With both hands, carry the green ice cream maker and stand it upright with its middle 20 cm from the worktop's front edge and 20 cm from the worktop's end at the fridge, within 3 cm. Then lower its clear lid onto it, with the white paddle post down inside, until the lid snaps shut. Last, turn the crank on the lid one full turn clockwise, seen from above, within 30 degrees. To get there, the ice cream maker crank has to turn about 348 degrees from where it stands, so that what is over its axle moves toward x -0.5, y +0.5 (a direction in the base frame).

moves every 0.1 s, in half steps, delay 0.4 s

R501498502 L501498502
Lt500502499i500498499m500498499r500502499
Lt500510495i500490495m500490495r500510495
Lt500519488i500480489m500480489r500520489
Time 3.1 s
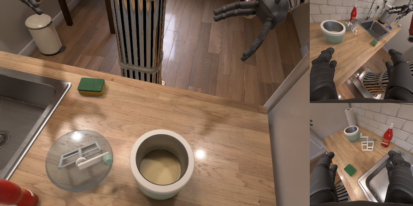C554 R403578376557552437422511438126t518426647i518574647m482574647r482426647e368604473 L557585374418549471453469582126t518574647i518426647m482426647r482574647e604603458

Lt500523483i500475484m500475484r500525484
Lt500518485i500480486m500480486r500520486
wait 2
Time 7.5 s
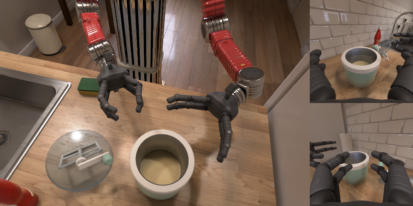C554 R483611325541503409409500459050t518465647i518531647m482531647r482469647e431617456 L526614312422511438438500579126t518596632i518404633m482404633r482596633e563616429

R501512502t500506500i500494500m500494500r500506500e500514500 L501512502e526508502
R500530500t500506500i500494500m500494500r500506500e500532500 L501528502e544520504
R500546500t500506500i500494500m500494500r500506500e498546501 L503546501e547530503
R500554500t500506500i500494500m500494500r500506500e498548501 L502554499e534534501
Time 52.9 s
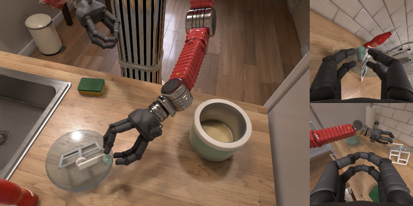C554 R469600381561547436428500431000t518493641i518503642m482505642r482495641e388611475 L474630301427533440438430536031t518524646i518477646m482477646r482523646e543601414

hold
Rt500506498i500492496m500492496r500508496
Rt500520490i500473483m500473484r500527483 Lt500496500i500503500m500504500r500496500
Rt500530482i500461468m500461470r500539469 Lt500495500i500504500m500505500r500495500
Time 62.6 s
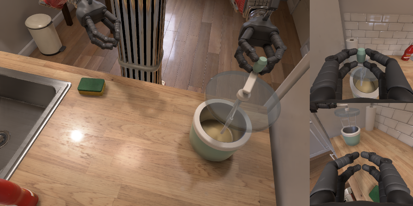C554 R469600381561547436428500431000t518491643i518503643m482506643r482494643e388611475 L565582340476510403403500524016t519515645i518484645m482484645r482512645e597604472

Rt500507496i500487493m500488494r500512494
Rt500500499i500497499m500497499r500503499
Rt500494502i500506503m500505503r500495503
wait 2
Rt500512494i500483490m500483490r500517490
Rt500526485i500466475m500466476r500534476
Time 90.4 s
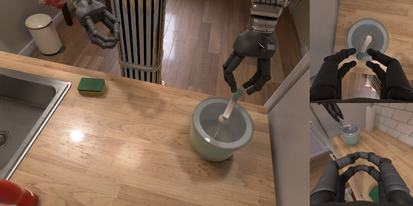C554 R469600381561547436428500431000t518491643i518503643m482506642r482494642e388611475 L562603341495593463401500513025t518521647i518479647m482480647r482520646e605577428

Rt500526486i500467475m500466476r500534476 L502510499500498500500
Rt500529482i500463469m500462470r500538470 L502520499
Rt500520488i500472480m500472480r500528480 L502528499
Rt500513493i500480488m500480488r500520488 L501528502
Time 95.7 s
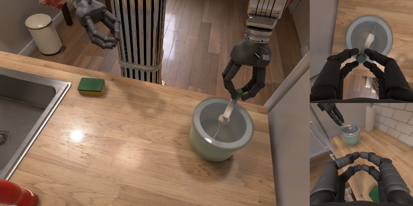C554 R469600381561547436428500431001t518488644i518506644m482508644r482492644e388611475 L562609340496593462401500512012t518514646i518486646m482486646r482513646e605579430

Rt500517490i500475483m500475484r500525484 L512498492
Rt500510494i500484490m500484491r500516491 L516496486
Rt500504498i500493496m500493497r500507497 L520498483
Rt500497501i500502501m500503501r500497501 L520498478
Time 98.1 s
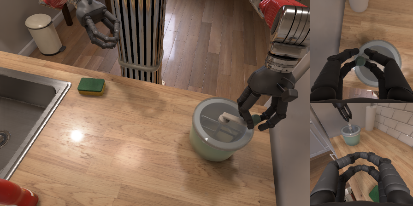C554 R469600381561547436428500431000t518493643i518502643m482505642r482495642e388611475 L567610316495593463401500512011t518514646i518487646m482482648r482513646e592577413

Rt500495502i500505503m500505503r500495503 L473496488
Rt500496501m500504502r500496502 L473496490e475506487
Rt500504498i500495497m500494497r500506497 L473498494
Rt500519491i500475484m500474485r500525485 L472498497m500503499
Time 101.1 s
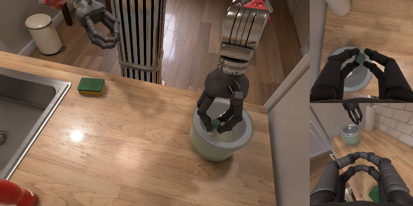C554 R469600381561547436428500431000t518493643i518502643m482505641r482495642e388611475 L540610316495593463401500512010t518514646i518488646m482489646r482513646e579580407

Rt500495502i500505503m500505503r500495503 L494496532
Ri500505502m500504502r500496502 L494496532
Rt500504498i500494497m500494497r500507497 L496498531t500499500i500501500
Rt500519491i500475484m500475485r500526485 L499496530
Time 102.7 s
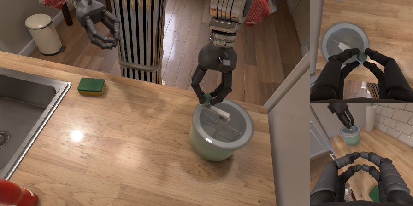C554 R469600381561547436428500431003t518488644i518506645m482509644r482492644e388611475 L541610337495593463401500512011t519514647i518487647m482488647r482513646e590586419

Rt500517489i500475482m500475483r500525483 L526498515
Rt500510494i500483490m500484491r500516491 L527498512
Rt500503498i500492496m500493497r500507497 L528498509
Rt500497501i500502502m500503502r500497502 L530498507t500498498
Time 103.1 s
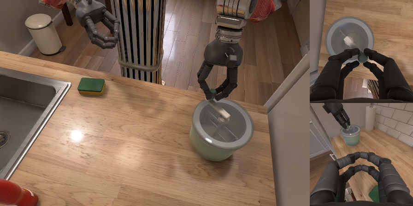C554 R469600381561547436428500431000t518493643i518502643m482505642r482495642e388611475 L546610341495593463401500512009t519513647i518488647m482488647r482513646e595585423

Rt500495502i500506503m500505503r500495503 L529498505
Rt500496501m500504502r500496502 L530498503e513498515
Rt500504498i500495497m500494497r500507497 L529496499t499498499
Rt500519491i500475484m500475485r500526485 L528498497t499499500
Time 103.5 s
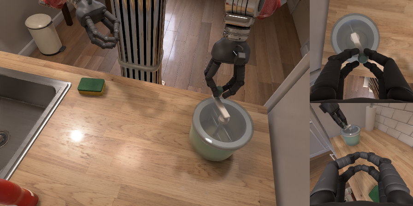C554 R469600381561547436428500431000t518491643i518503643m482506643r482494643e388611475 L551610343495593463401500512009t519512647i518487647m482488647r482513646e600583427

Rt500529482i500462469m500461470r500539470 L528498495r500501501
Rt500524485i500467474m500466475r500534474 L525498494
Rt500517490i500475483m500474483r500526483 L517498494
Rt500510494i500483490m500483490r500517489 L509498495
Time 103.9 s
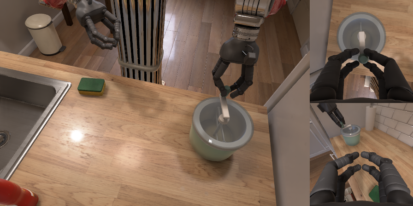C554 R469600381561547436428500431000t518491643i518503643m482506643r482495643e388611475 L557610343495593463401500512010t518513646i518487647m482488647r482513646e602582429

Rt500503498i500493496m500492496r500508496 L504498499
Rt500496501i500502502m500502501r500498501
Rt500495502i500505503m500505502r500496502 Lt501499500
hold
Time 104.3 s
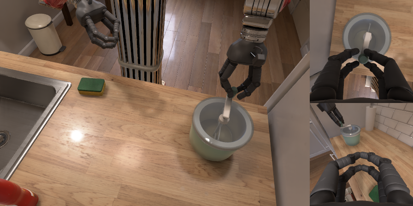C554 R469600381561547436428500431000t518493642i518502643m482505642r482495643e388611475 L561610342495593463401500512010t518513646i518487647m482488647r482513647e604581430

Rt500506498i500493496m500493496r500507496 Lr500499500
Rt500520490i500474483m500475484r500525484
Rt500530481i500462468m500462470r500538469 Lr500499499
Rt500525483i500466472m500466474r500534473
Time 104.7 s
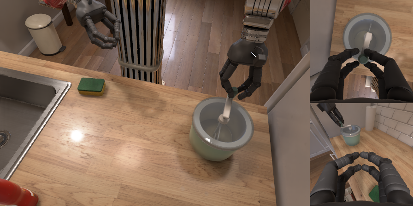C554 R469600381561547436428500431002t518487644i518506645m482509644r482492644e388611475 L561610342495593463401500512010t519513646i518487647m482488647r482514647e604581430

Rt500518489i500474481m500474483r500526482
Rt500511494i500482489m500483490r500518490 Lt499500500i500499500m500499500r500500499
Rt500504498i500491496m500492497r500509496 Lt499505500i500496500m500495500r500504500
Rt500498501i500501501m500501501r500499501 L500496500t499509500i500493500m500493500r500507500
Rt500495502i500506503m500505503r500495503 Lt500509500r500508500
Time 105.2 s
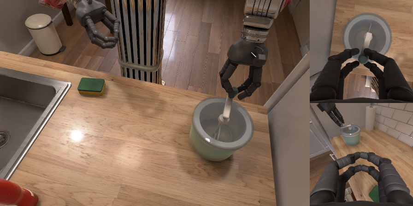C554 R469600381561547436428500431000t518493642i518502642m482505641r482495642e388611475 L561610342495593463401500512009t519512646i518487647m482487647r482514646e604581430

Rr500496502 Lt500505500m500496500r500507500
Rt500500499i500500499m500499500r500501500 L501498502t501500500r500502500
Rt500515492i500479487m500479488r500521487 Lt500499500r500499500
Rt500527484i500464473m500464474r500536474 L501496502
Rt500525484i500466473m500465473r500535472 L501492502
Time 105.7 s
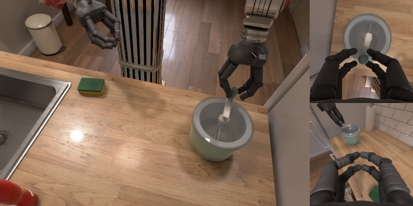C554 R469600381561547436428500431002t518488644i518506645m482509644r482491644e388611475 L561609341495593463401500512025t518521647i518481647m482481647r482521646e604581430

Rt500518490i500475482m500474482r500527482 L500480500
Rt500511494i500483490m500482490r500518490 L500466500t500501500i500498500m500498500r500501500
Rt500504498i500492496m500491496r500509496 L501446502t500505500i500495500m500495500r500505500
Rt500497501i500501502m500501501r500500501 L502428506t500508500i500492500m500492500r500508500
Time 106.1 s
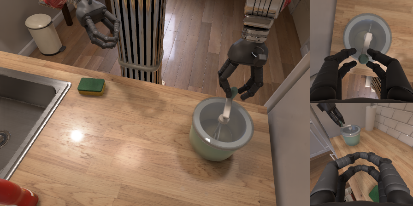C554 R469600381561547436428500431000t518493642i518502642m482505642r482495642e388611475 L561609341495593463401500512024t518520646i518480647m482480647r482520646e604581430

Rt500494502i500506503m500505502r500495502 L501416508t500510500i500489500m500489500r500511500
L500414513t500511500i500488500m500488500r500512500e512456479
Rt500501500i500499499m500499499r500501499 L501426510t500510500i500489500m500489500r500511500e520448485
Rt500516493i500479487m500479488r500521488 L503446508e521450493
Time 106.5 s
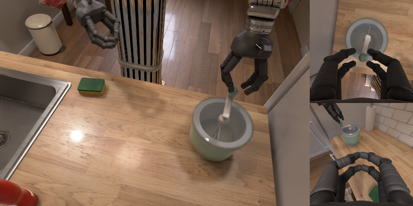C554 R469600381561547436428500431000t518491643i518503643m482506643r482494643e388611475 L561599342495593463401500512033t518525647i518476647m482476647r482524646e605577427

Rt500528484i500464473m500464474r500536474 L502472506e515470499
Rt500526484i500466473m500465474r500535473 L501488504
Rt500519489i500474482m500474482r500527482
Rt500512494i500482490m500483490r500518490
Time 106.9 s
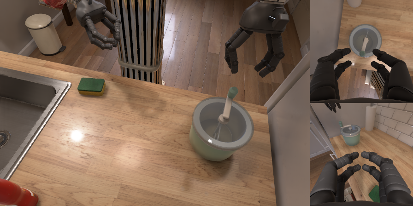C554 R469600381561547436428500431000t518492643i518502642m482505642r482495642e388611475 L561584344496593463401500512058t518537647i518463647m482463647r482537646e608567424

Rt500505497i500491496m500492496r500509495
Rt500498500i500501501m500501501r500500501
Rt500495502i500505503m500505503r500495503
Rt500495501r500496502
Rt500497501i500504502
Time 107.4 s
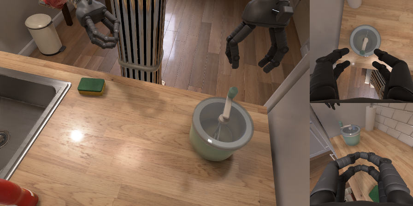C554 R469600381561547436428500431000t518492643i518503643m482505642r482495642e388611475 L561584344495593463401500512059t518538647i518462647m482463647r482538646e609566424

Rt500510495i500486492m500486492r500515492
Rt500524487i500469478m500468479r500532479
Rt500530482i500462469m500462470r500538470
Rt500523486i500469476m500468476r500532476
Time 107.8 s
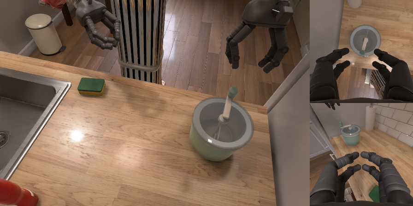C554 R469600381561547436428500431004t518487644i518507645m482509644r482491644e388611475 L561584344495593463401500512059t518538647i518462647m482463647r482538646e609566424

Rt500516491i500476484m500476484r500524484
Rt500509495i500485491m500485491r500515491
Rt500502498i500494497m500494497r500506497
Rt500496501i500504502m500504502r500496502
Rt500495502i500505503m500505503r500495503
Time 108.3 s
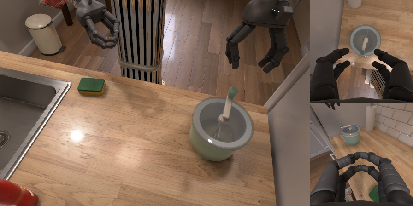C554 R469600381561547436428500431000t518492642i518503643m482505642r482495642e388611475 L561584344495593463401500512059t518538647i518462647m482463647r482538646e609566424

Ri500505503m500504502r500496502
Rt500499501i500502501m500501501r500499501
Rt500502500i500499500m500498500r500502500
Ri500497500m500496500r500503500
Rt500503501i500497500m500496500r500504500
Rt500503501i500497500m500497500
Rm500497500r500503500
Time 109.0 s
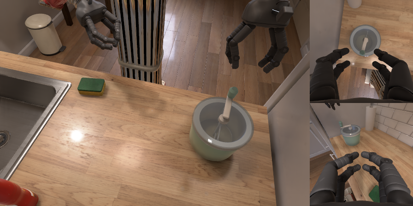C554 R469600381561547436428500431003t518488644i518507645m482509645r482491645e388611475 L561584344495593463401500512059t518538647i518462647m482463647r482538646e609566424

Rt500502500i500497499
Rr500503499
hold
Rt500502500m500497499
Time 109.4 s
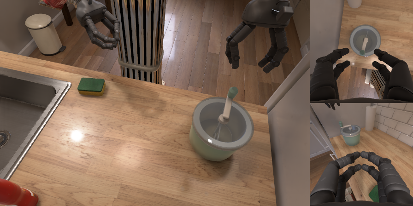C554 R469600381561547436428500431000t518491645i518505646m482507645r482493645e388611475 L561584344495593463401500512059t518538647i518462647m482463647r482538646e609566424

hold
Ri500497499r500503499
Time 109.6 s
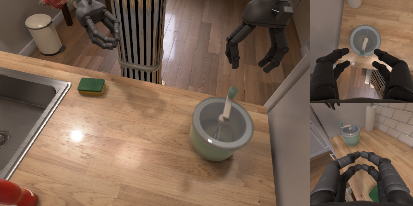C554 R469600381561547436428500431000t518491645i518505646m482507646r482493646e388611475 L561584344495593463401500512059t518538647i518462647m482463647r482538646e609566424

Rt500502499
hold
hold
hold
Ri500496499r500504499
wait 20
Rt500503499m500496498
hold
hold
Rm500496499
hold
hold
hold
hold
Rt500502499
hold
hold
hold
hold
hold
Rm500497498
hold
hold
hold
hold
hold
hold
hold
hold
hold
hold
hold
hold
Ri500496498
hold
hold
Rm500496499
hold
hold
hold
hold
hold
hold
hold
hold
hold
hold
hold
hold
hold
hold
hold
Ri500497498
hold
hold
Ri500497499
hold
hold
hold
hold
hold
hold
hold
hold
hold
hold
Ri500496498
hold
hold
Ri500496499
hold
hold
hold
Rm500497498
hold
hold
Rm500497499
hold
hold
hold
hold
hold
hold
hold
hold
hold
hold
hold
hold
Ri500497498
Rm500496498
hold
Rm500496499
Rm500496499
hold
hold
hold
hold
hold
hold
hold
hold
hold
hold
hold
hold
hold
Ri500496499
done
